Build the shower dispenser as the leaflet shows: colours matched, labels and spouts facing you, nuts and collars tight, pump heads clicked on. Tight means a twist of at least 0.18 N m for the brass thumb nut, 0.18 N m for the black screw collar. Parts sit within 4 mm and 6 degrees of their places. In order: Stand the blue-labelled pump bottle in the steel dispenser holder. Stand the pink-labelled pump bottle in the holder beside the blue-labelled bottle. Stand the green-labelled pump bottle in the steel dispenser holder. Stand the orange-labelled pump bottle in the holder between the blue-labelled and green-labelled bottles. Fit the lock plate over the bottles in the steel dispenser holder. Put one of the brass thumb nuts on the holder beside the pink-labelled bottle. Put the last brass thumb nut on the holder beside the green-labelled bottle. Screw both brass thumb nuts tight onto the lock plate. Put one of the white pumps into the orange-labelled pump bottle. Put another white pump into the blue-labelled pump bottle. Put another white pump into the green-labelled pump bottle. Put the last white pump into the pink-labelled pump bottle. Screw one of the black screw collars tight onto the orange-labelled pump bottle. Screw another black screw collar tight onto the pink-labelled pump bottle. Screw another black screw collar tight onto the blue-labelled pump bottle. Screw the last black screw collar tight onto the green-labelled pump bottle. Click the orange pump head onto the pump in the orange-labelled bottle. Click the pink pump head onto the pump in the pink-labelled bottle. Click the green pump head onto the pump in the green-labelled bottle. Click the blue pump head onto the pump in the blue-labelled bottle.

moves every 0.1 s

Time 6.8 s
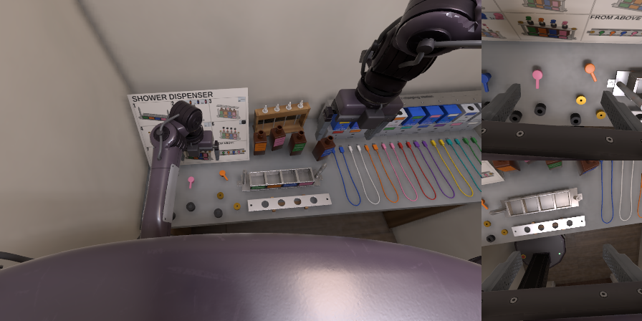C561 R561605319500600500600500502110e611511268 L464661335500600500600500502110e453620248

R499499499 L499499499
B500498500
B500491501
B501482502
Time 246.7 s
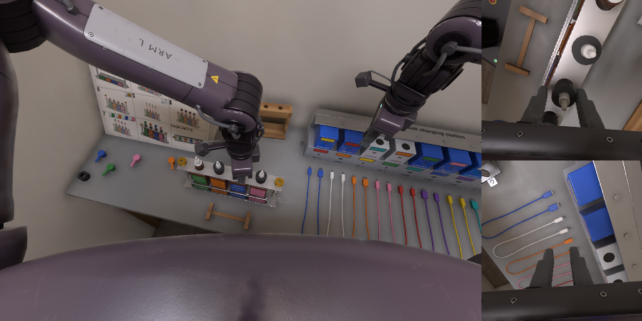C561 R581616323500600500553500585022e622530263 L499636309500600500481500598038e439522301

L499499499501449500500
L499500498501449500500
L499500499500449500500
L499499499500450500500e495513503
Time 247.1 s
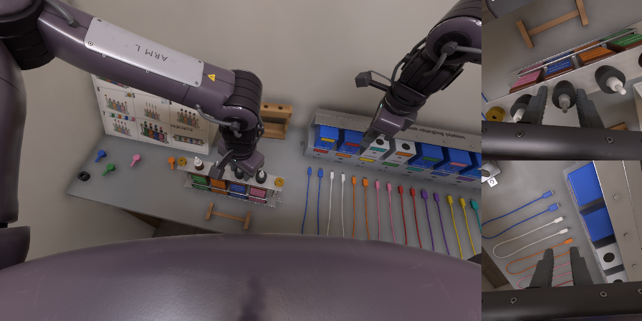C561 R581616323500600500553500585022e622530263 L499636309500600500417500556038e435529303

L499499499500450500500
L499499499500451500500
L499500499500466500500
L499500499500487500500
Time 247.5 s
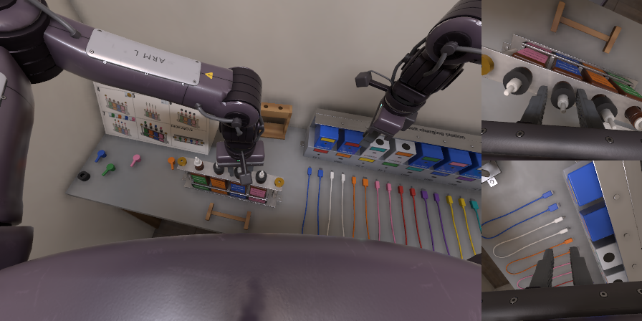C561 R581616323500600500553500585022e622530263 L499636309500600500400500492038e433534304

hold
hold
L500499499500500500492
hold
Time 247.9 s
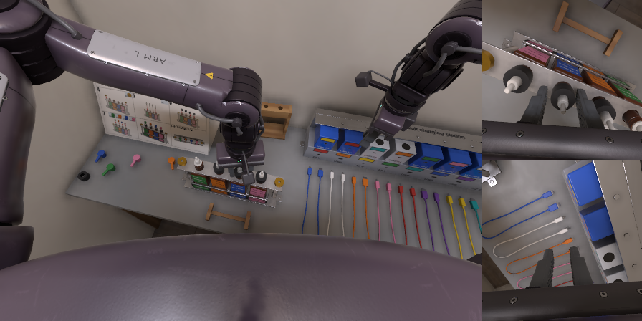C561 R581616323500600500553500585022e622530263 L499636309500600500401500490038e433534304

hold
hold
hold
L499499498500500500492
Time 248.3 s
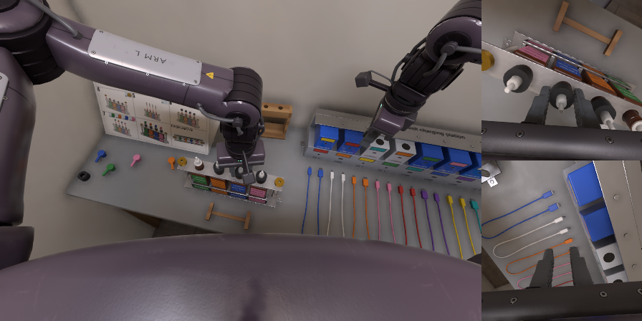C561 R582616323500600500553500585022e622530263 L499636309500600500401500490032e433534304

hold
L499499499500501500492
L499500499500508499500
L499500499500527499500e503492499
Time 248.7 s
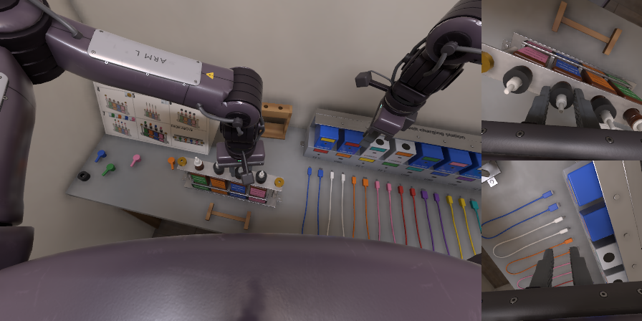C561 R581616323500600500553500585022e622530263 L499636309500600500400500495031e433534304

L500500499500544500500
L500500498501549500500
L500500499500549499500e507486497
L500500499500550499500
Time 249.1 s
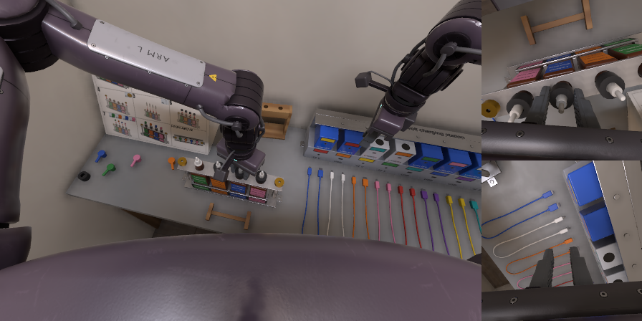C561 R582616323500600500553500585022e622530263 L499636309499600500421499561031e437528303

L500500498500550499500
L500500498500549499500
L500500498500550499500
L500500498500550499500e510486495
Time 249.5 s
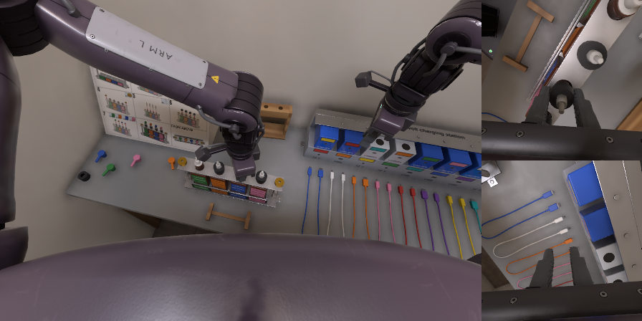C561 R582616323500600500553500585022e622530263 L499636309499600500486500599031e440522301

L500500498500550499500
L500500498500550499500
L500500498500545500500
L500500498500535500500
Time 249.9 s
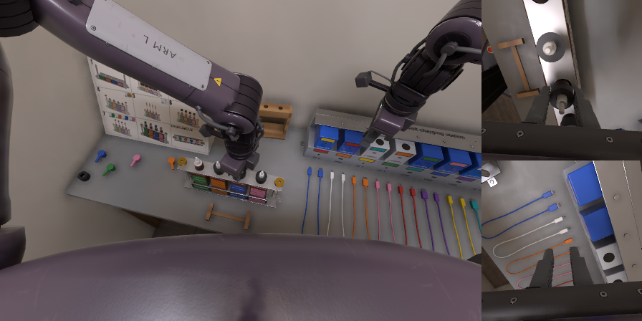C561 R582616323500600500553500585022e622530263 L499636309499600500556500583031e445516299

L500500498500527499500
L500500498500524499500
L500500497500523499500
L500500497501523499500e508494496
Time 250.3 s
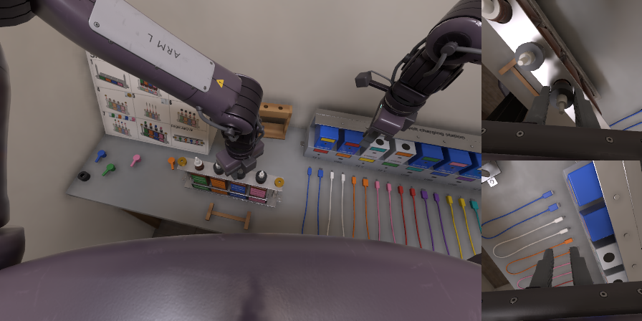C561 R582616323500600500553500585022e622530263 L499636309499600500583500555032e447513297

L500500498500524499500
L500500498500524500500
L499500499500520500500
L499500500500511499500
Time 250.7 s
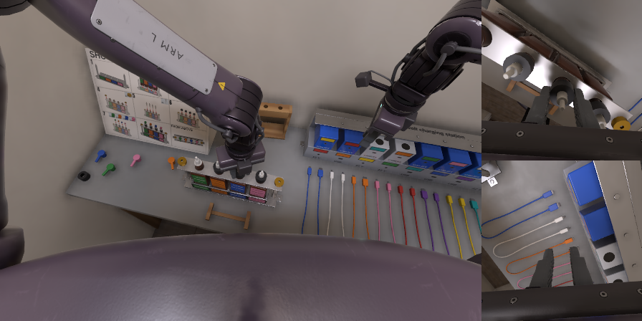C561 R581616323500600500553500585022e621530264 L499636309500600500597500525031e450510296

hold
hold
hold
L500500499501513500500
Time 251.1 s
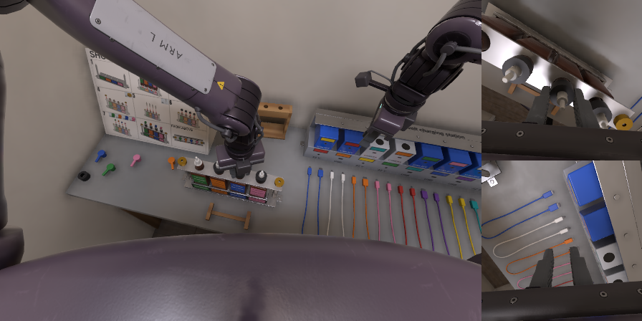C561 R581616323500600500553500585022e622530264 L499636309500600500598500521031e450510296

L500500499501522500500
L500500499500516500500
L500500500
L500500500500503499500
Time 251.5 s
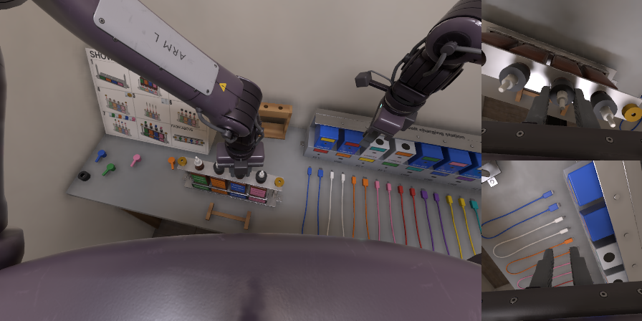C561 R582616323500600500553500585022e622530264 L499636309500600500600500504031e452509295

hold
hold
L499499499500500500500
hold
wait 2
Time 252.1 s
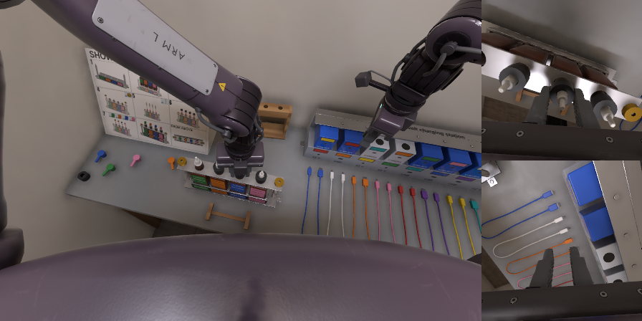C561 R581616323500600500553500585022e622530263 L499636309500600500600500504031e451509295

L499500499500500500519
hold
hold
hold
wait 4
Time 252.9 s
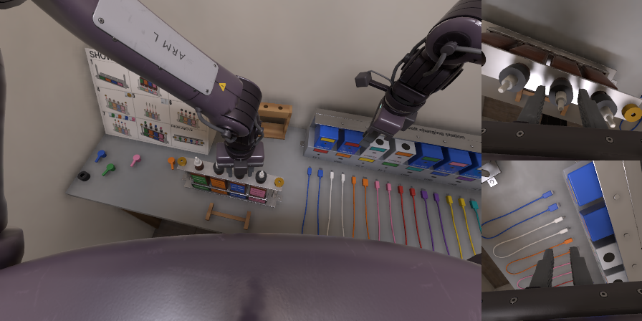C561 R581616323500600500553500585022e621530263 L499636309500600500600501504050e451509295

L499498499
L500489499501502499500
L499478499
L490468500
